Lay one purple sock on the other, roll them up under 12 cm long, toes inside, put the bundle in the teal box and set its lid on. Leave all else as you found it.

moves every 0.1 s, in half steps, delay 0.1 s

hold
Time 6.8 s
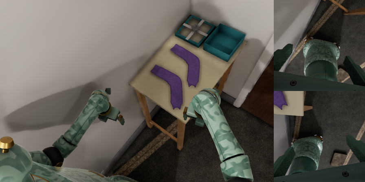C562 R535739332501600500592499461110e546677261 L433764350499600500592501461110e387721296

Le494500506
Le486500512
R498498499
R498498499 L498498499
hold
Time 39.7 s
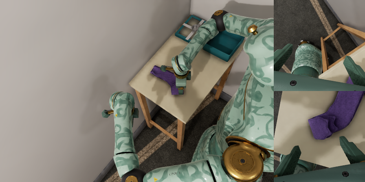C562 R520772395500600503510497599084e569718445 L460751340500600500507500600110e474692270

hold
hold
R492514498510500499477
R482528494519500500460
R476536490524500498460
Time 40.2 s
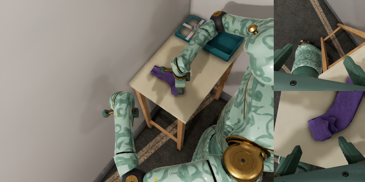C562 R519775394501599510510490599048e566718442 L460750340500600500507500600110e474692270

R476536493523500497490
R486544496
R497552498504500500500
R503546499
R503530499
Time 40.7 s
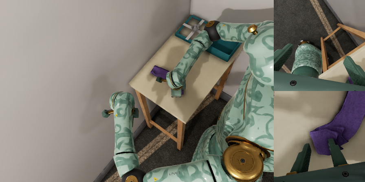C562 R515787393503598521509479597038e561723435 L460750340500600500507500600110e474692270

R500514500
hold
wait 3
R501500498
R501504498
R500510500
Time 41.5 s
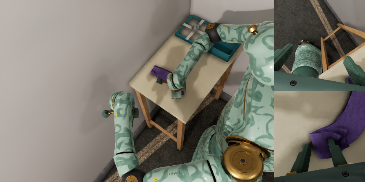C562 R515789393502598520510479597038e562725434 L460751340500600500507500600110e474692270

R500512500
R501512498
R501512498
R500498500
hold
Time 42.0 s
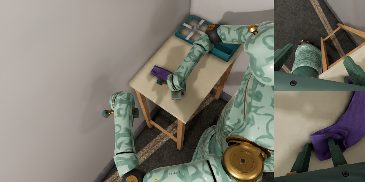C562 R515791393502598521510479597038e562726434 L461750340500600500507500600110e474692270

hold
hold
hold
hold
R502504508500500500488
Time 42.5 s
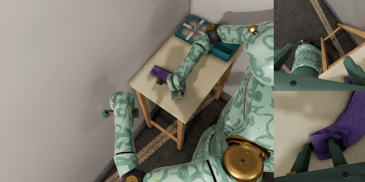C562 R515791393502598521509479597038e562726434 L460750340500600500507500600110e474692270

R503506514500500500462
R503506514
R504508509
hold
hold
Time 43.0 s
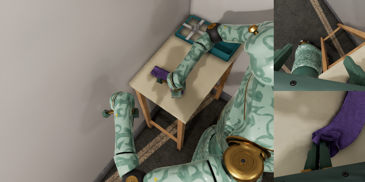C562 R515791395502598521509479597004e563725435 L460750340500600500507500600110e474692270

hold
R503496511484496500500
R503486518469492500500
R504480521462490501500
R504478521462488501500
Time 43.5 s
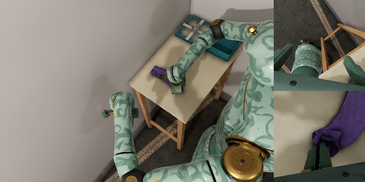C562 R516788398501600504505496600004e570725441 L460751340500600500507500600110e474692270

R503476523463486499500
R501474526465484500500
R500476531468480499500
R501478533469478498500
R501484533470476496500
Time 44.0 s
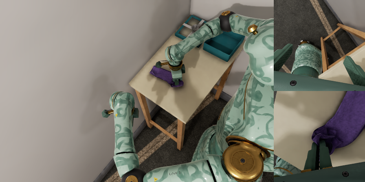C562 R516782406504596474489526596004e580722448 L460750340500600500507500600110e474692270

R502492532468476495500
R502502532469478493500
R502508532470478492500
R502520532472476493500
R500530531475478492500
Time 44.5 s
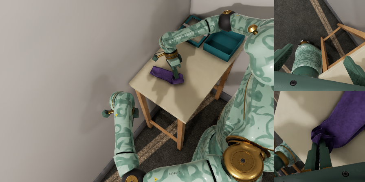C562 R516783414518585451473552581004e577723447 L460750340500600500507500600110e474692270

R502522520484486495500
R500508507495494497522
R502500501500498500500
hold
hold
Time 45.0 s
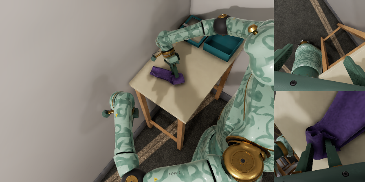C562 R517786417523581446469559574026e574724444 L460750340500600500507500600110e474692270

hold
hold
R490482529
R480464553502498501505
R478454549506492506500
R485456526511484509508
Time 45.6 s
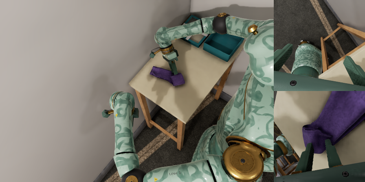C562 R514781424523581447468558575031e571720445 L460750340500600500507500600110e474692270

R492458514515478514500
R495460509518474517507
R495464509519472518500
R494468510519472518517
R491472511518472517500
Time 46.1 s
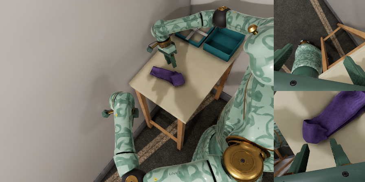C562 R511771427521591464445541573059e572714449 L460750340500600500507500600110e474692270

R489474514518472517516
R487478518519472518500
R485480521519472518516
R481482524518472517500
R479484527518472517516
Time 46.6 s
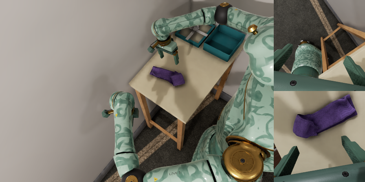C562 R508765432511598485422518561094e573712450 L460751340500600500507500600110e474692270

R480488530519472518500
R480490530519474516500
R486494520513484510500
hold
hold
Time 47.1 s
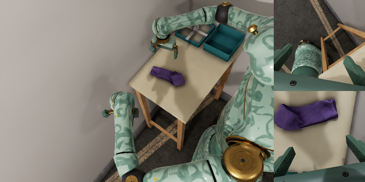C562 R503763438501600500411501545110e574712451 L460750340500600500507500600110e474692270

hold
hold
hold
R480522490497498498480
R458546480496496495460
R447558471497496493500
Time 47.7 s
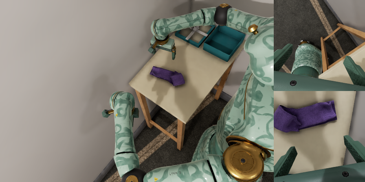C562 R499767437503600498410503544071e569714447 L461750340500600500507500600110e474692270

R446556473497496493479
R448556474497496493500
R450556475496496495500
R469558482499498497500
R488556493
